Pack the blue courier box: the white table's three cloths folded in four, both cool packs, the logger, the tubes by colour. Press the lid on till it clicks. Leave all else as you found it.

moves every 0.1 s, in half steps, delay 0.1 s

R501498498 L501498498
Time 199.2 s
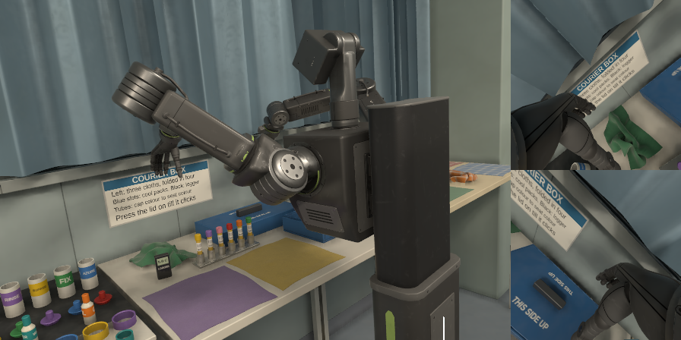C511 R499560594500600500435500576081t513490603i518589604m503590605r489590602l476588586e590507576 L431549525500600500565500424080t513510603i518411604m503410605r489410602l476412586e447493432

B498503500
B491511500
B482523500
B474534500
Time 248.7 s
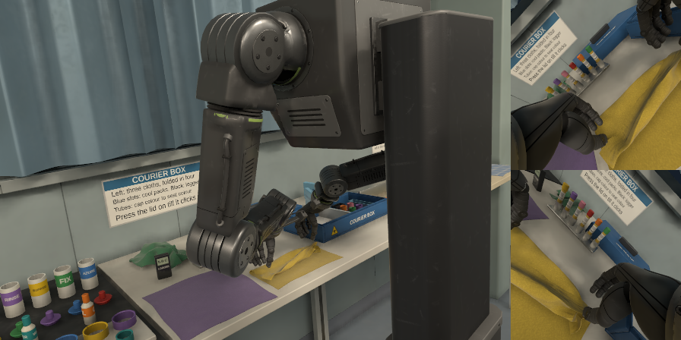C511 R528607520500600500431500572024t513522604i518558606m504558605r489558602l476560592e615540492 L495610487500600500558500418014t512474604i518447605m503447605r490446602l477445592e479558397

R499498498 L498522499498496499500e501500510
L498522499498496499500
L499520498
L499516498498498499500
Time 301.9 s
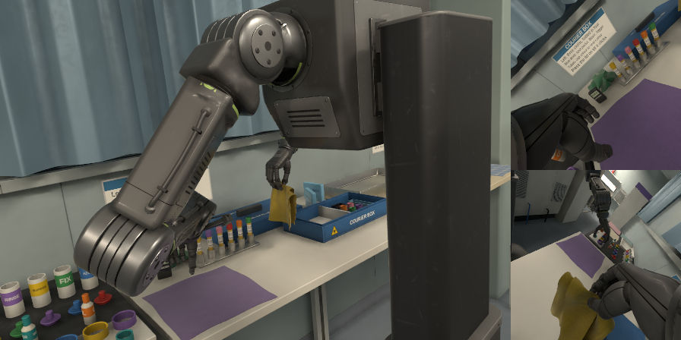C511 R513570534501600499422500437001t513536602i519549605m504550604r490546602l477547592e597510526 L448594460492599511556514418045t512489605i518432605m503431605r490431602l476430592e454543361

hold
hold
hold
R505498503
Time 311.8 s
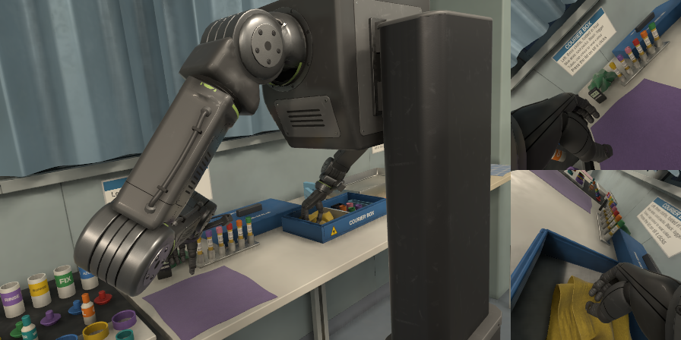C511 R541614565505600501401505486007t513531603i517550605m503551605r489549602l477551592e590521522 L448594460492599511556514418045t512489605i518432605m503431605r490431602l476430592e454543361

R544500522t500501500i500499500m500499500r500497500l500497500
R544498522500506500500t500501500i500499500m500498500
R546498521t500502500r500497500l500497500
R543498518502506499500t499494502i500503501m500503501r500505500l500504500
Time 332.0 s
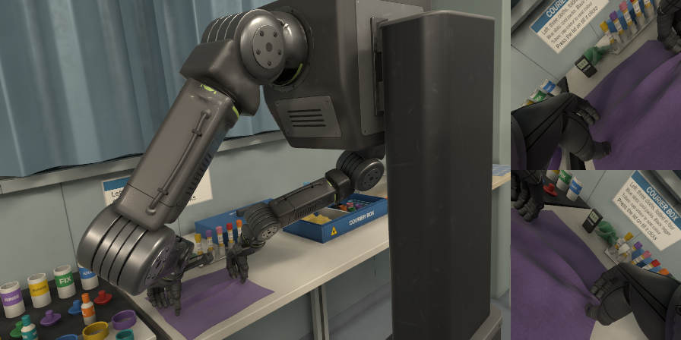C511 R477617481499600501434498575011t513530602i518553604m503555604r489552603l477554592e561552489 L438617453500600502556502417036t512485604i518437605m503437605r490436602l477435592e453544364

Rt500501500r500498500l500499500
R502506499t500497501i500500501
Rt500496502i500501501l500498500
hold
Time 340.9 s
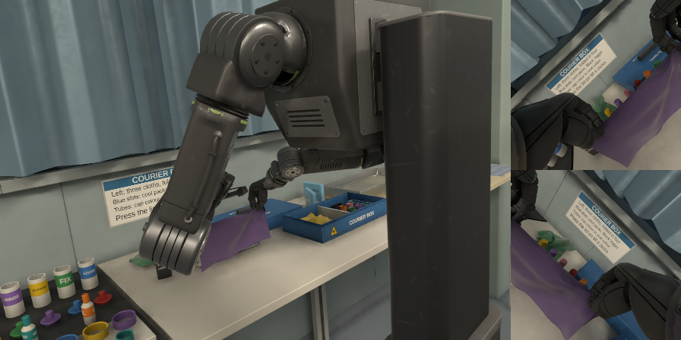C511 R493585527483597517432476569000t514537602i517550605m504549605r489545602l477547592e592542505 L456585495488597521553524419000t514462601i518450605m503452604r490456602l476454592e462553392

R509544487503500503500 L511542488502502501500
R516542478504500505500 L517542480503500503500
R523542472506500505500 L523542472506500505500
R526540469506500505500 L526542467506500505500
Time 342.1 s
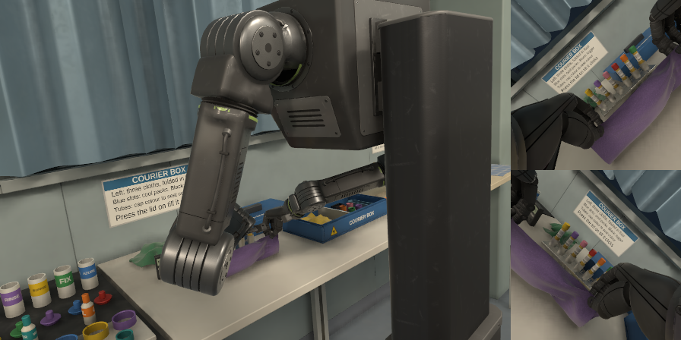C511 R502604516477594523434467567000t514537602i517550605m504549605r489545602l477547592e600548491 L465604485483595528551532420000t514462601i518450605m503452604r490456602l476454592e474557379

R529534466506500506500 L529534464506500505500
R529532466506500506500 L529532464508500506500
R531530463507500508500 L531530463508500506500
R531528463509500508500 L531528463510500505500
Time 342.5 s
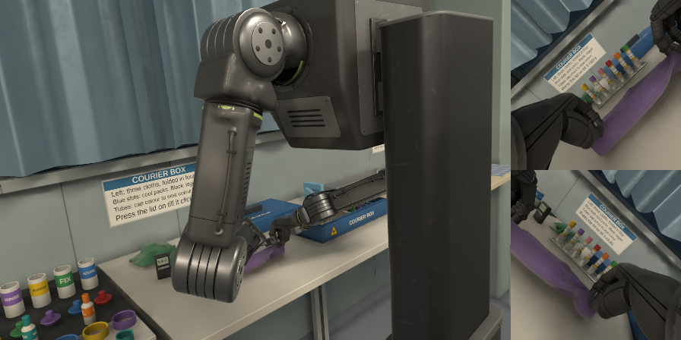C511 R506610511474593526435463566000t514538602i517550605m504549605r489545602l477547592e604550486 L469610480481593531550537422000t514462601i518450605m503452604r490456602l476454592e479558374

R529524464509500508500 L531524463510500505500
R524518470509500508500 L526518469510500505500
R520512477 L520512475e518498482
L512508486505500503500e507498489
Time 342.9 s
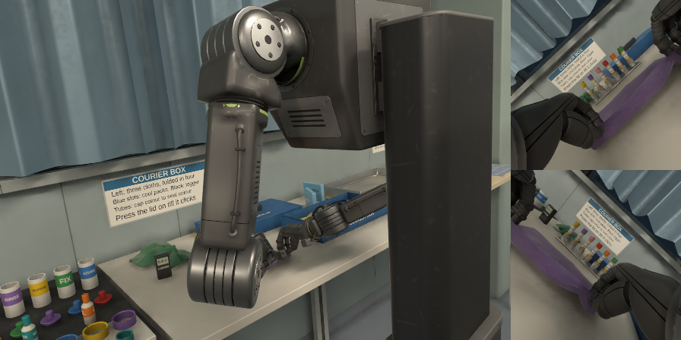C511 R510614506470590530436457564000t514538602i517550605m504549605r489545602l477547592e606551480 L474613475478591536549542424000t514462601i518450605m503452604r490456602l476454592e484558370

R506504492 L506504492
hold
R501500498
hold
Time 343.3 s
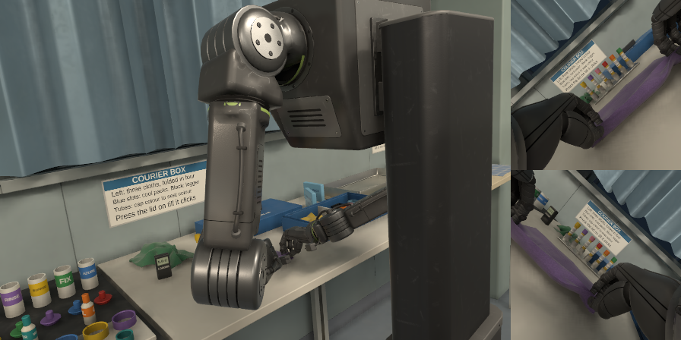C511 R511614505469590531437456564000t514538602i517550605m504549605r489545602l477547592e607551479 L475614473477590537549544424000t514462601i518450605m503452604r490456602l476454592e484558370

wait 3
R501500498
L501498498501500502500
R503498495t500508497i500492497m500497498r500501500l499501500 L503498497t500494497i499508497m500502499r500499500l500499500
R505496494502498501500t499497501i500497499m500501500r500505500l499505500 L505498494t499504501i499502499m500498500r500495500l500495500
R506496494t499489502i500502500m500504500r500507500l500507500 L505496494499498502500t498512503i500497500m500495501r500492500l500494500
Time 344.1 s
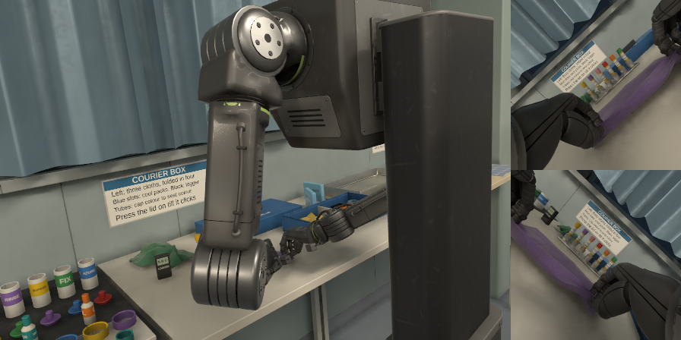C511 R511614504469590531437456564000t514537602i518550605m503549605r489545602l477547592e607551479 L475614473477590537548544424000t514462601i518450605m503452604r490455602l476453592e485558369

R506494494t499489502m500503500r500506500 L505496494t498512503l501495500
R505494494500500500500t499488502i500506501m500506501r500507500l501506500 L505494494t499512502i500493501m500494501r500493500l500494500
R505492494t499495501i500503501m500502501r500504500l500504500 L505492494t500505500i500498500m500498500r500497500
R505488494498500499500t500494500i500505500m500505500r500506500l500506500 L505488494498500499500t500506500i500495500m500495500r500494500l500493500
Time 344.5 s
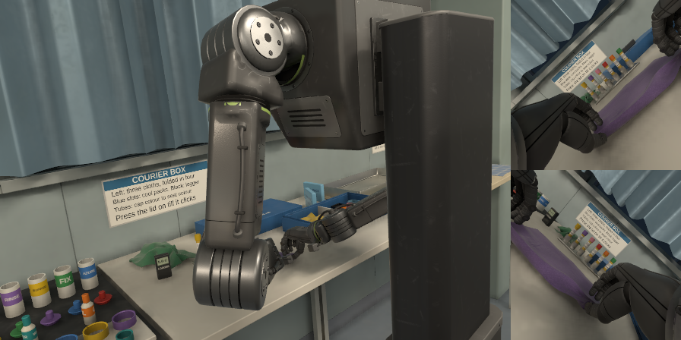C511 R512613504469590532437456563017t513525604i518554605m503554605r489554602l477555592e608550479 L476613473476590537549544424017t512475604i518446605m503446605r490446602l477446592e485558369

R505482494496500495500t500498500i500501500m500501500r500502500l500502500 L503482495495500497500t500502500i500498500m500498500r500498500l500497500
R505470496491500490500t500495500i500505500m500505500r500505500l500505500e510486526 L503470495489500493500t500505500i500495500m500495500r500495500l500494500
R503460497485500486500t500498500i500502500m500502500r500502500l500502500 L501460496482500489500t500502500i500498500m500498500r500498500l500497500
R504454499482500482500t500496500i500505500m500504500r500504500l500504499 L499454496479500486500t500504500i500496500m500496500r500496500l500496500
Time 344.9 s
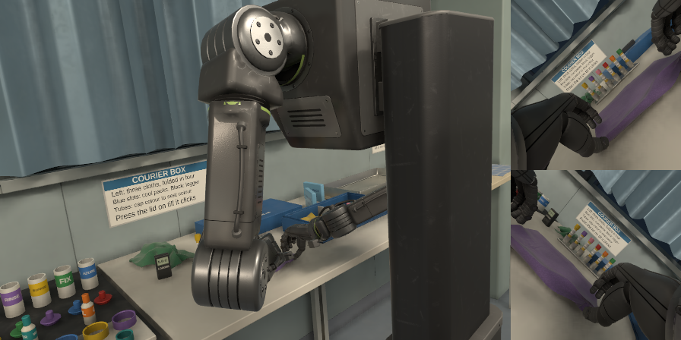C511 R513610503471591529435459565025t512520605i518558606m503558606r489559602l477560592e610549482 L476610472478591534550540423025t512480604i518442605m503442605r490441602l476439592e484558368

R501456498482500482500i500503500 L501458496479500486500
R501470498487500485500 L503470497484502490500
R501482496l500501500
R501492496497498497500 L501492498
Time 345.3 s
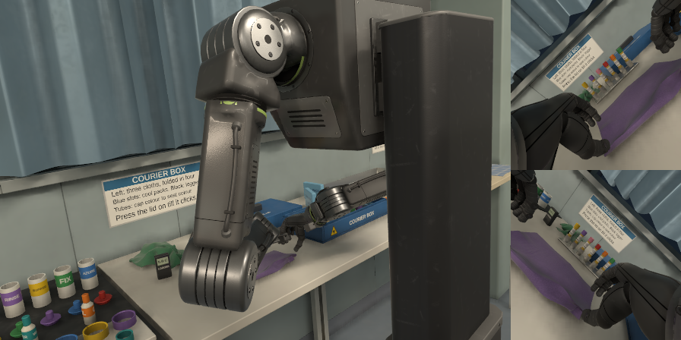C511 R513605503480596521433471568031t512518605i518561606m503561606r489562602l477563591e610546486 L476605471484596524552529420031t512482604i518439605m503439605r490438602l476437592e480557369

R501496498
hold
hold
R498498499499496498500t500499500m500501500 L494496495
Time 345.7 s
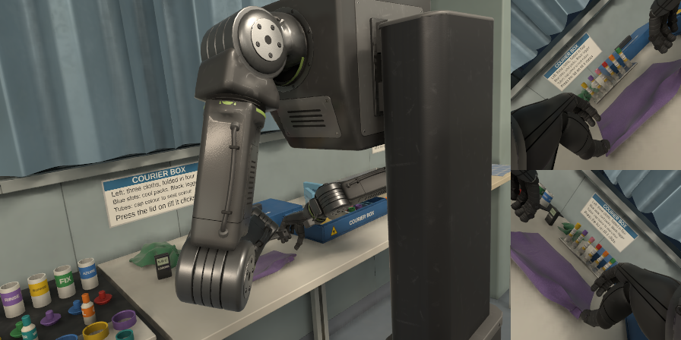C511 R514604503480596520432472568031t512517605i518562606m503561606r489562602l477564591e610546487 L476604471484596523552528419031t512482604i518438605m503439605r490438602l476437592e480557369

R496496499498490499500t500498500i500501500m500502500r500501500l500501500 L489492491t500501500m500499500r500499500l501499500
R490494501494482495500 L478488484499500498500
R486492502494472494500i500502500r500502500l500502500 L470484476i500499500
R482492501493466492500 L462480472
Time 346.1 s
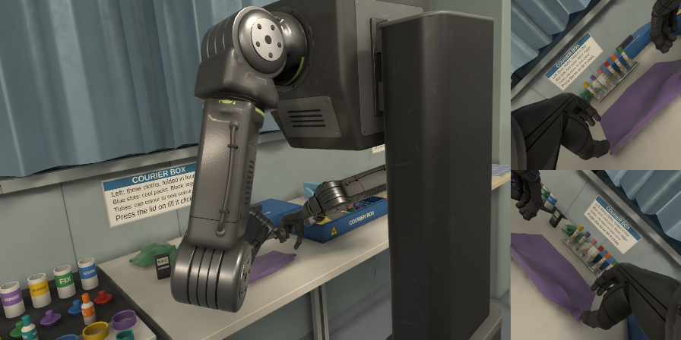C511 R512604503481597517426475563034t512516604i518563606m503563606r489563602l477565591e610544490 L474603469485596523552527419032t512483604i518438605m503438605r490437602l477436592e478556367

R478490503493460492500t500498500i500502500m500502500r500502500l500502500 L458476471499502498500t500501500i500499500m500499500r500499500l500499500
R475492501493458490500 L455474470498502499500
R475492501493458490500r500502500l500502500 L455474470497504497500t501501500i500499500r500499500
R475494501495458491500i500501500 L456476472e449470476
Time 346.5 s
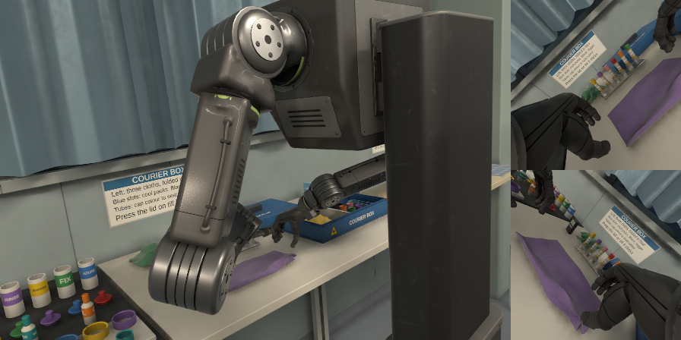C511 R509603503483598509413481546038t512514604i518565606m503565606r489565602l477567592e607540499 L467599465486597522551526418034t512484604i518437605m503437605r490437602l477435592e471553362

R475494499495456491500t501498500i500502500m500501500 L456476472498504499500t500501500i500499500m500499500r500499500l500499500
R475496499497456490500l500501500 L456476474498504499500t500501500
R472496498497456490500t500498500i500502500m500502500r500502500l500502500 L457476476498504499500t500502500i500499500r500499500l500499500
R470498499498458492500 L458478477497504497500t500501500
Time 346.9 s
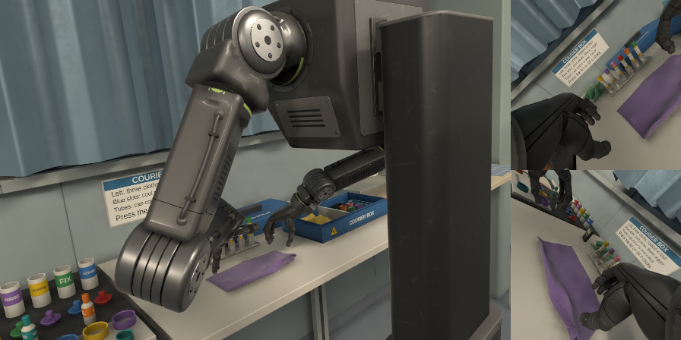C511 R505602503487599504404486525041t513513604i518566606m503566606r489566602l477568592e602535508 L460596461488597521550524417036t513485604i518436605m503436605r490436602l477434592e464548358

R470500497498458492500t500498500i500502500m500502500r501502500l500502500 L458478477497504497500t500501500i500499500m500499500r500499500l500499500
R469500495498456492500 L458480477497506497500t500501500
R467502493498456492500t500498500i500502500m500502500r500502500l500502500e431456555 L458480479495506497500i500499500m500499500r500499500l500498500
R467504493500456492500l500501500e425452554 L459480481496508499500t500501500i500499500r500499500
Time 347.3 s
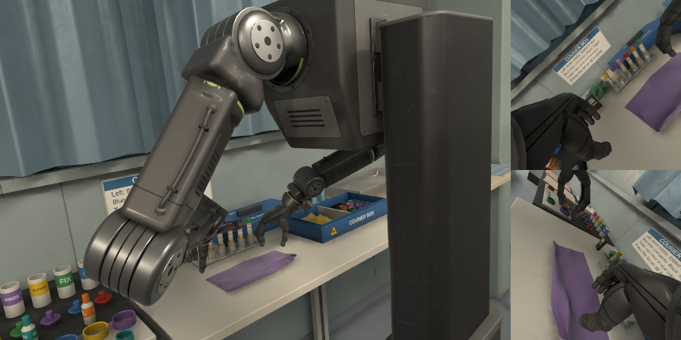C511 R500603502491600500400491502045t513511605i518568606m503568606r490569602l477571592e594530516 L453593458490598519548522415038t513486604i518435605m503435605r490435602l477433592e457542355

R467506495500456492500t500498500m500502500r500502500l500501500 L457480484496510499500t500502500i500499500m500499500r500499500
R467508493500456494500i500501500 L457480484496510499500i500499500r500499500
R467508493500456494500t500498500i500501500l500501500 L455480484495510497500i500498500m500498500r500498500l500499499
R468510491502456493500t500499500 L455478484497512497500
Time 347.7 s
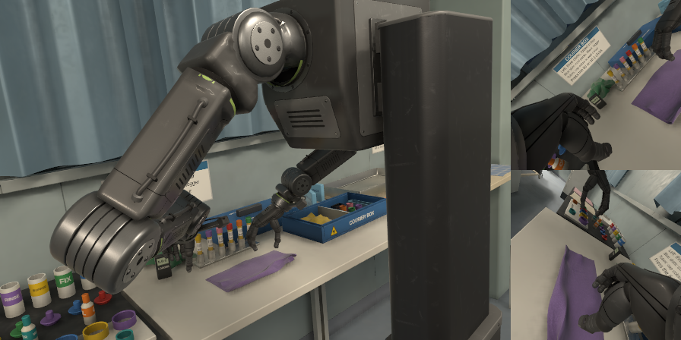C511 R494604501494600498403494478048t512509605i518570606m503570606r490570602l477572592e580522523 L447590455492598517544519412041t512488604i518434605m503434605r489433602l477432592e450536354

R469512493502458493500e383432527 L455478482498512499500t500501500l500498500
R469514495503458495500e385442514 L455478482498514499500
R470518499505458494500e420480497 L455478482498514501500t500502500i500499500m500499500r500499500
R472530498503460497500e452528479 L455478484500516500500
